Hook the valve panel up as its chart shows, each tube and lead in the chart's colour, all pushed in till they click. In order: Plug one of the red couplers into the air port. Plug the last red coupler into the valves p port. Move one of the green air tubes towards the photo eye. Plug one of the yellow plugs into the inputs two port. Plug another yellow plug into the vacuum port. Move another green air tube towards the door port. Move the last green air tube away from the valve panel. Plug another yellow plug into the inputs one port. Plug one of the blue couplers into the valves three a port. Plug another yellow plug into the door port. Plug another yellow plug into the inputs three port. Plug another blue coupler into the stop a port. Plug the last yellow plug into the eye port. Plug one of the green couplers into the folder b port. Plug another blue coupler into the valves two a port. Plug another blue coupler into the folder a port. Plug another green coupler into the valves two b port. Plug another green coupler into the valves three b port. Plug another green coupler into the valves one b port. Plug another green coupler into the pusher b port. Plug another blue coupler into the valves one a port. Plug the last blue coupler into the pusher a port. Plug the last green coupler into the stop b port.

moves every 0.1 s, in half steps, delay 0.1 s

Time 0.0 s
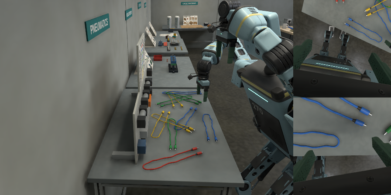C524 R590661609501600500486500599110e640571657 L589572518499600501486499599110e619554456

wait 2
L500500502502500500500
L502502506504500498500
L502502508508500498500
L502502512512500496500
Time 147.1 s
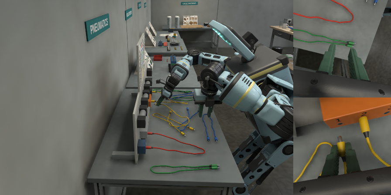C524 R516678620448585504507500600014e586609680 L562623478500597524600500498026e623608435

R480500505
R482502503e495494490
R484502503e495494490
R484500501500500502500e498504496
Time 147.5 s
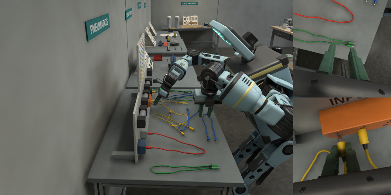C524 R511677621448585504507500600014e585609678 L562623478500597524600500498026e623607435

R482500503e498504496
R478500503500500504500
R472500504500500506500
R474500504
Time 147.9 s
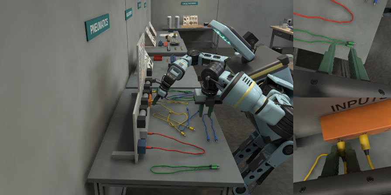C524 R509677621448585503506500600014e585609677 L562623478500597524600500498026e623607435

hold
hold
R492500502500500504500
R502498502500500500500
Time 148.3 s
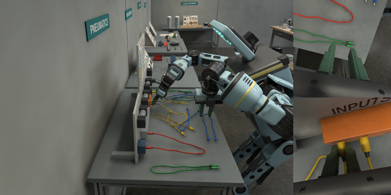C524 R508677621448585503507500600014e585610677 L563623478500597524600501498026e623607435

R504498502
hold
R504498500
hold
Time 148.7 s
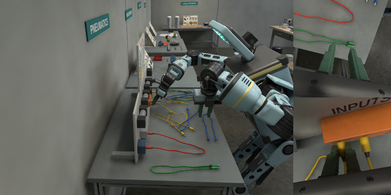C524 R508677621448585503506500600014e585610677 L562623478500597524600500498026e623607435

R504498500500500500515 L500500502
R504498502500500500512 L503504514
R506498502 L504508530502500500500
R512494499 L503516558504500500500
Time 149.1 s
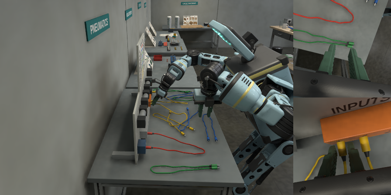C524 R509677622448585503506500600026e585610678 L562624480500597524600500498026e622607435

R524486499 L503524584506498500500
R544460501500496500500 L504530604506498500500
R563434508500492498500e533456542 L507532614506498500500e465490516
R570432528502480496500 L509532618508498500500e457486523
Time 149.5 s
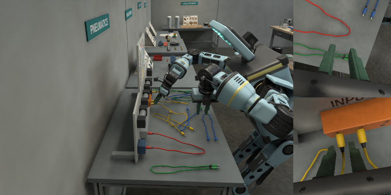C524 R514673621448585503505500600026e587607681 L563629496500596527600500499026e618607437

R569442548502466492500 L509532618508498500500e453488525
R568448566501454490500 L507534618508498500500
R569446578503444488500 L505534618508498500500
R571444584503440488500 L505534618508498500500
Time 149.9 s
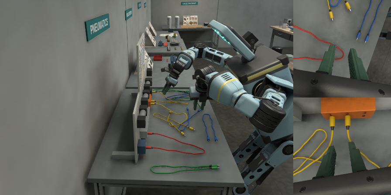C524 R529659631452588492482499598026e601600697 L565636522500595532600500500026e607605443

R571442584505440490500 L507534618508498502500e433492556
R571444584507440490500 L507534616506498502500
R571444584507440490500 L507534616506498500500
R571446586509440489500 L505534618508498500500e432498576
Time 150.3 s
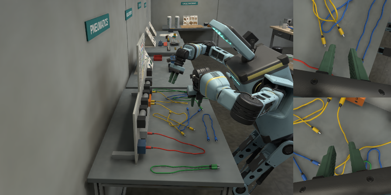C524 R545647649467591477442499581026e622601712 L566644547499593536600500501026e592603455

R569444586510440491500 L503532618508498502500e439496582
R571444584510440491500 L505532616508498502500e443500589
R571444582512440493500 L505534618508498502500e448506595
R565448578512444495500 L505534618508498502500e454508599
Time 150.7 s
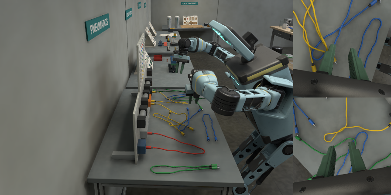C524 R560635667484595472412499548026e635604717 L568651573499591541600500503026e578603473

R556454569510450495500 L505534618508498502500
R543468550508464496500 L503534616506498502500
R526480531506478498500 L503536616506498502500
R511490515502488500500 L503542612508498502500e484522603
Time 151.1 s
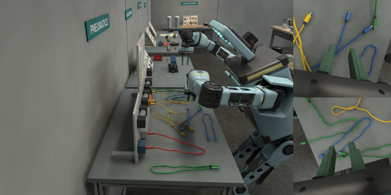C524 R572625681496597475401500514026e641604719 L570659598498589545600500504026e569606496

L502550602506498502500
L501560580506498502500
L501568554
L498554526
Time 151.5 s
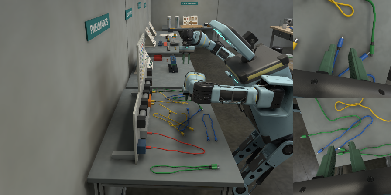C524 R574624683497597475400500509026e641604719 L571670620498587549600500505026e567613516

L496534508
L498516502
L500506500
hold
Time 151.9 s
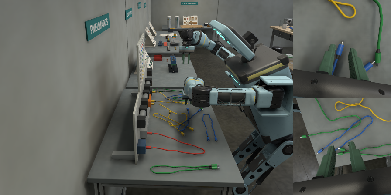C524 R574624683497597476400500509026e641604719 L571678624497587550600500505026e567619520

hold
L498506500500508500500
L496512500500518500500
L496524500500516500500e500514502
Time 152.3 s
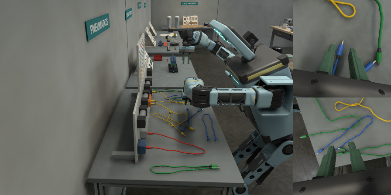C524 R574624683497597476400500509026e641604719 L571679624500587550600500501026e567619520

L498536500500510500500e500516504
L500540502
L500538500
L502528500
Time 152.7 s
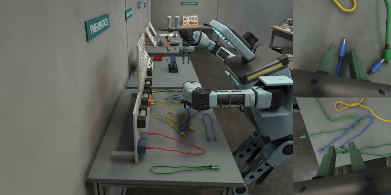C524 R574624683497597476400500509026e641604719 L571686624503587550600500494026e567623520

L500518500
hold
hold
L500502500500500500474
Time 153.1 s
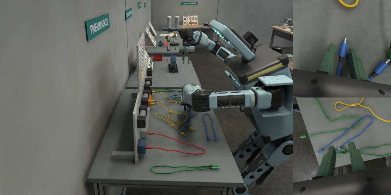C524 R574624683497597476400500509026e641604719 L571689624503587550600500494026e568626520

hold
hold
hold
hold
